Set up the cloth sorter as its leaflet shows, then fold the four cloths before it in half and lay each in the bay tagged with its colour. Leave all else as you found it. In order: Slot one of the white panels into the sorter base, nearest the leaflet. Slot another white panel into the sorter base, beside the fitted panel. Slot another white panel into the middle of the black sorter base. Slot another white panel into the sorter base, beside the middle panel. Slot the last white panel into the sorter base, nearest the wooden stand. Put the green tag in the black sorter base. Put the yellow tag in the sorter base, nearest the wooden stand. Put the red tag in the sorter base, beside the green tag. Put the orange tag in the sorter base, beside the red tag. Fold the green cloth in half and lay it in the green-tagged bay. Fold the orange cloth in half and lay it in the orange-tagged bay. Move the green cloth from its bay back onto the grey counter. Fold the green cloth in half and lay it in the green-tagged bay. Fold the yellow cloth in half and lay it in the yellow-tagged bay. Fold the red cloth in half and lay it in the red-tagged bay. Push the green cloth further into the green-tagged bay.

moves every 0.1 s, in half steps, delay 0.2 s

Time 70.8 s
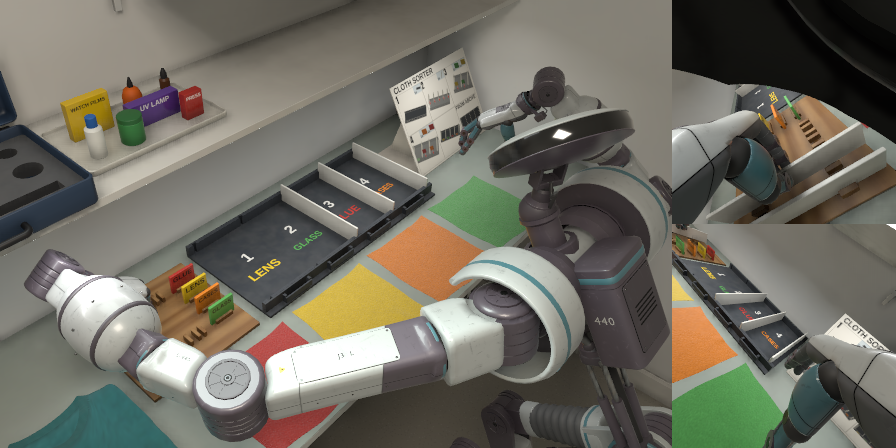C539 R616739630500600500407500536119t521486652i530630654m506630655e725754595 L395763483500600500434500425000t521453652i529433654m506432654e464713404

L532454534e500482498
L550484554e500492496
L558500564
L558502564
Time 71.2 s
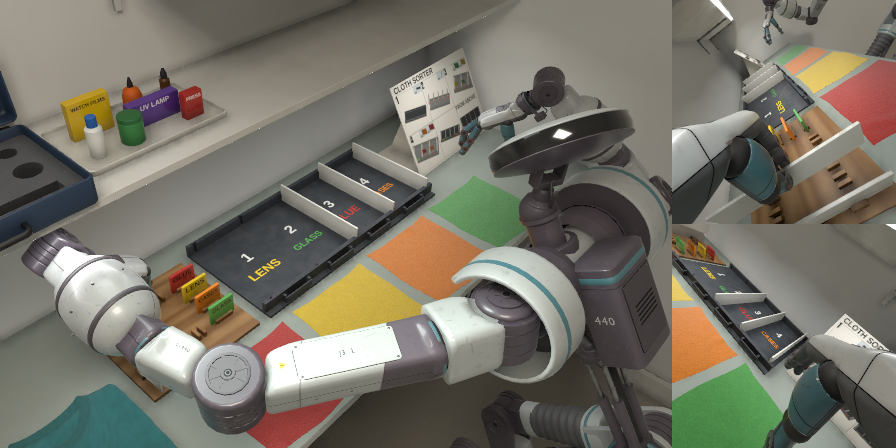C539 R616739630500600500407500536119t521486652i530630654m506630655e725754595 L398750487499600500434500425000t521453652i529433654m506432654e464709404

L558500564
L560500564
L560500564e496502514
L560500564e496500516
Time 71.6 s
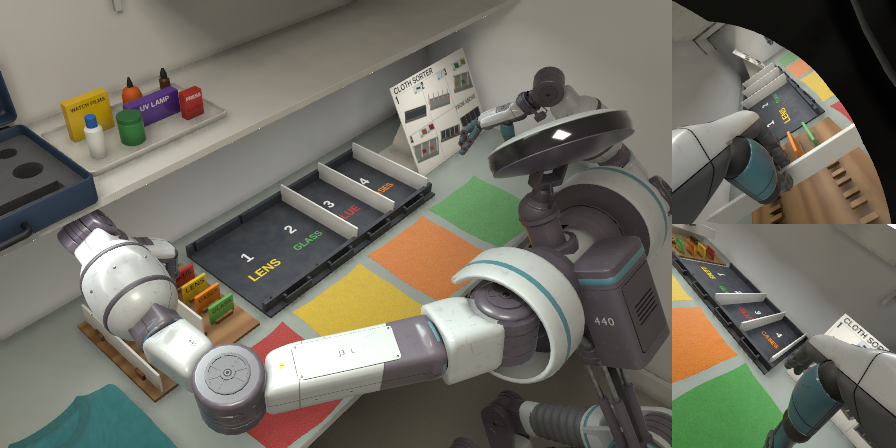C539 R616739630500600500407500536119t521486652i530630654m506630655e725754595 L410751501499600499434499425000t521453652i529433654m506432654e464710405

L558500564e496502518
L558500564e496504520
L558500564e496504522
L560500564e494506530
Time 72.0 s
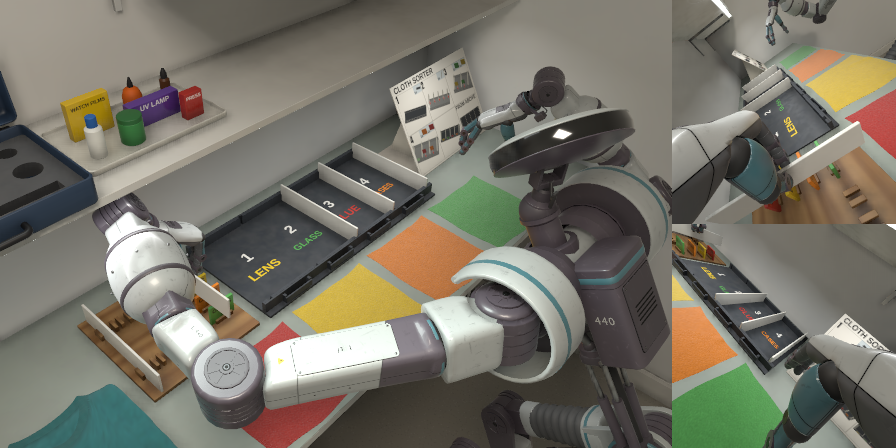C539 R616739630500600500407500536119t521486652i530630654m506630655e725754595 L422751515499600499434499425000t521453652i529433654m506432654e463711408

L558504564e494504532
L558506564502500498500e494502534
L556508564
L556510564t502478492
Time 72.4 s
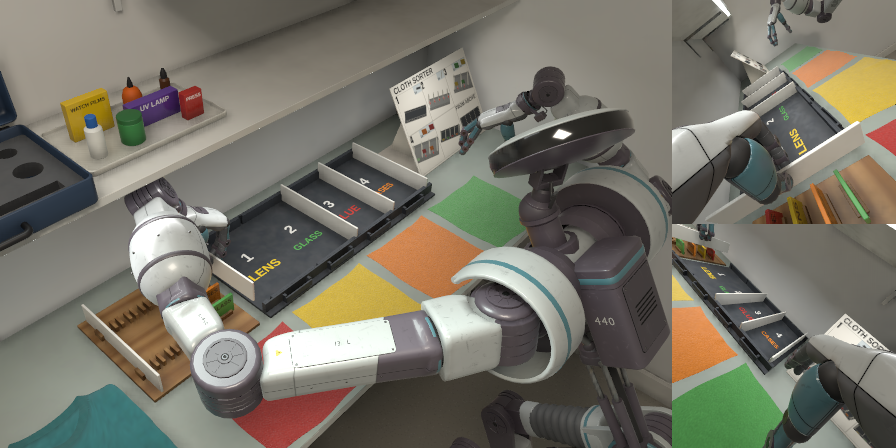C539 R616739630500600500407500536119t521486652i530630654m506630655e725754595 L434751529500600499434499425000t521453652i529433654m506432654e462711414

L556512564502500498500
L556510566504500498500e496506542
L556510564e498506538
L558510564e498506544
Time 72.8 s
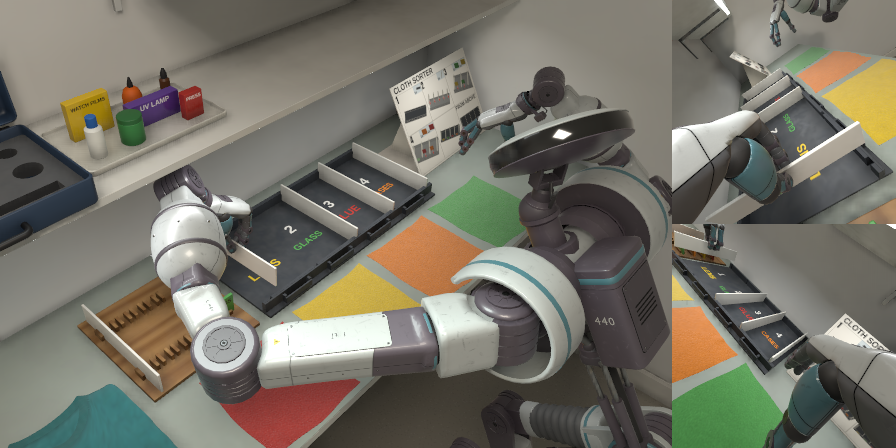C539 R616739630500600500407500536119t521486652i530630654m506630655e725754595 L446753543501600500434500425000t521453652i529433654m506432654e461713422

L556510564e500510544
L554512564502500498500e500508548
L550514556e502510542
L542516546502500500500e502508534
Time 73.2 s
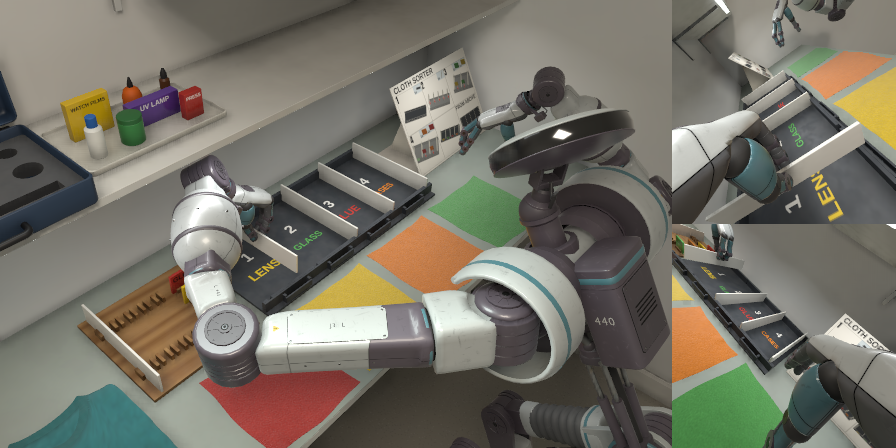C539 R616739630500600500407500536119t521486652i530630654m506630655e725754595 L457756557501600501434501425000t521453652i529433654m506432654e460714432

L532514534e502508522
L522512522e500504520
L510506512
hold
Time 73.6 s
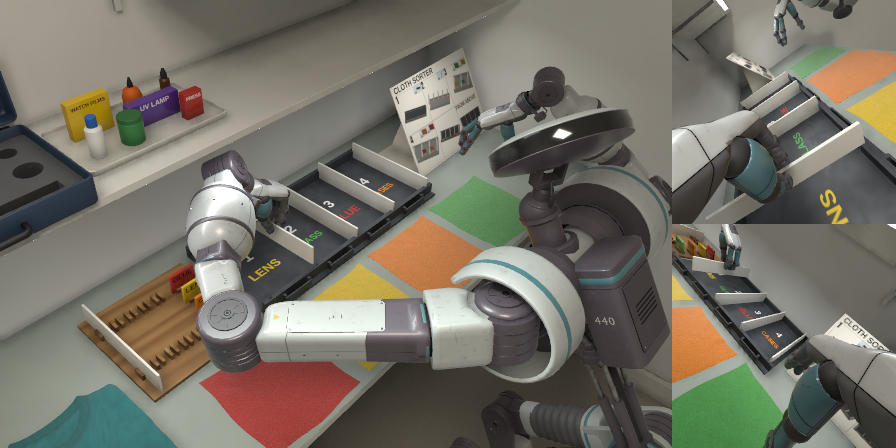C539 R616739630500600500407500536119t521486652i530630654m506630655e725754595 L466759568501600502434502425000t521453652i529433654m506432654e460716440

hold
L500498498
hold
hold
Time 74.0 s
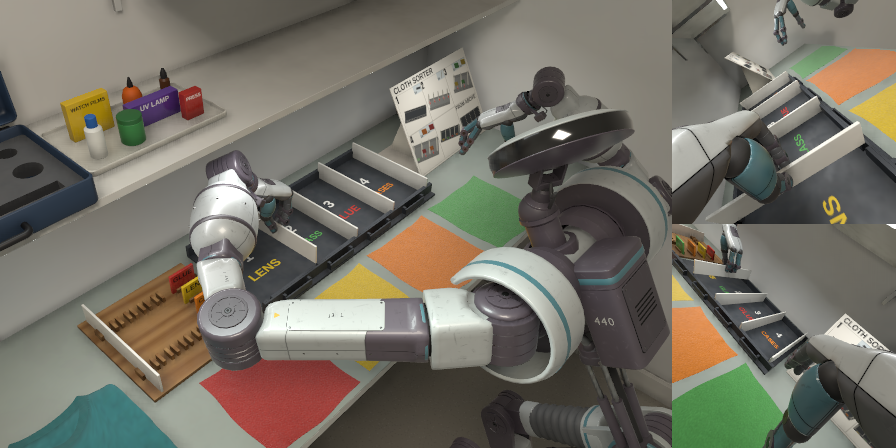C539 R616739630500600500407500536119t521486652i530630654m506630655e725754595 L467760570501600502434503425000t521453652i529433654m506432654e460716442

L502502500502502500500
L502504500504504500500
L500506500
L500508500
L500510500
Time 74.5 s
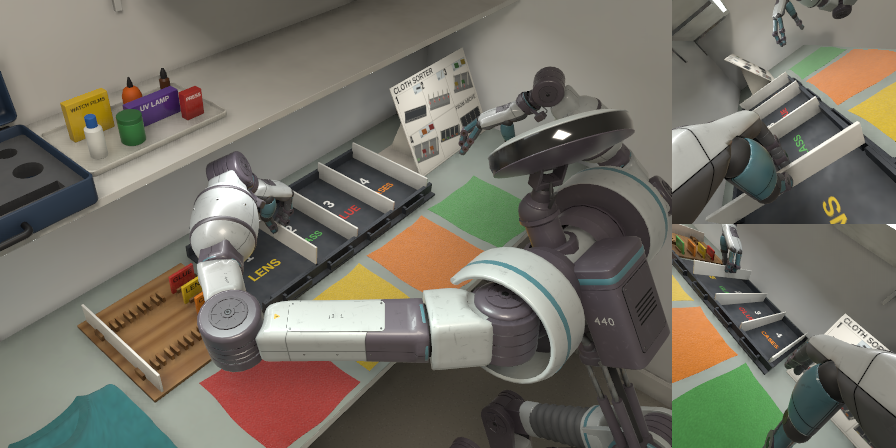C539 R616739630500600500407500536119t521486652i530630654m506630655e725754595 L468760570501600504433504426000t521453652i529433654m506432654e460717441

L500512500
L500512500
L500510500
L500506500
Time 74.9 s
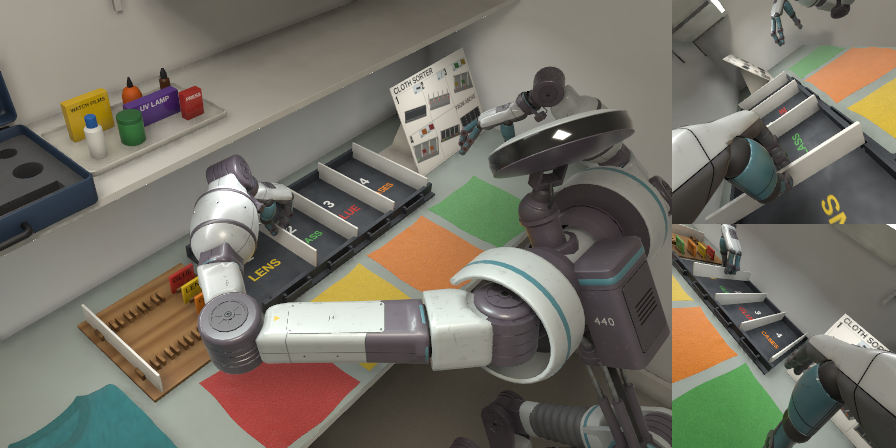C539 R616739630500600500407500536119t521486652i530630654m506630655e725754595 L468762570502600504433504426000t521453652i529433654m506432654e460718441

hold
hold
hold
L500506500
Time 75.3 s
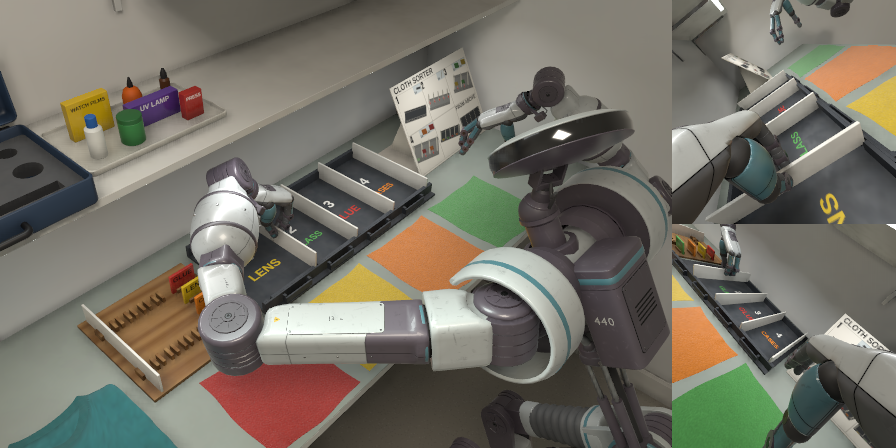C539 R616739630500600500407500536119t521486652i530630654m506630655e725754595 L468764570501600504433504426000t521453652i529433654m506432654e460719441

L500510500
L500514500
L500514500t501478491
L500512500
L500508500
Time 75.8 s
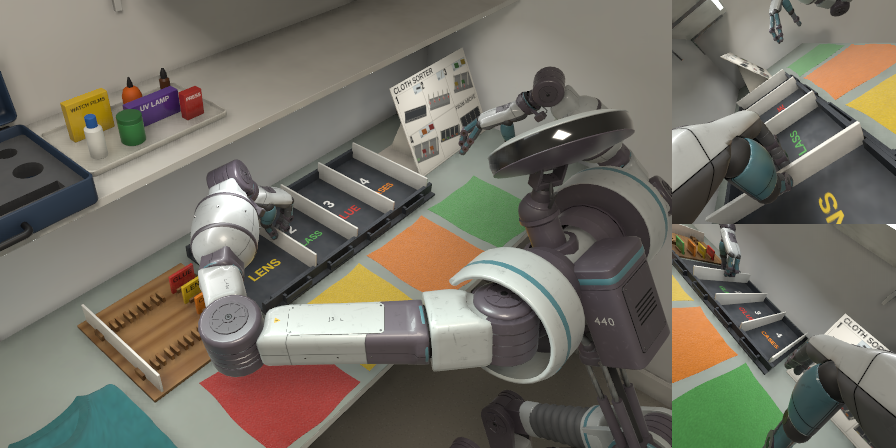C539 R616739630500600500407500536119t521486652i530630654m506630655e725754595 L468766570502600504433504426000t521453652i529433654m506432654e460720441

L500506500
L500506500
hold
hold
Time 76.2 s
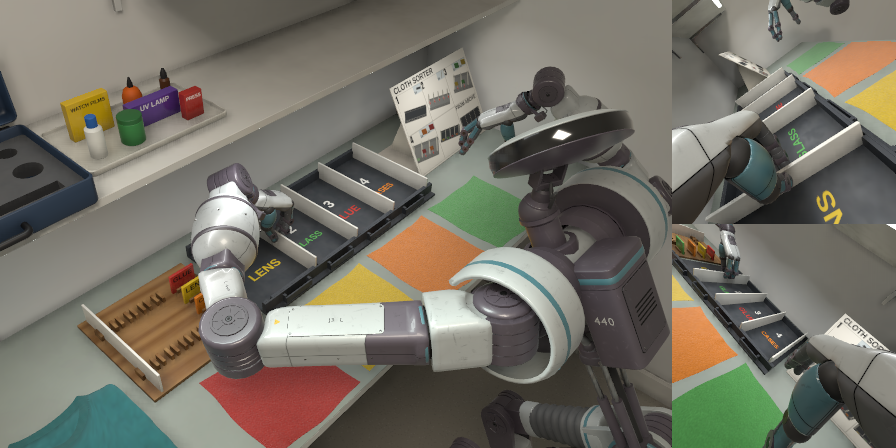C539 R616739630500600500407500536119t521486652i530630654m506630655e725754595 L468768570502600504433504426000t521453652i529432654m506432654e461721441

L500504500
L500508500
hold
L500508500
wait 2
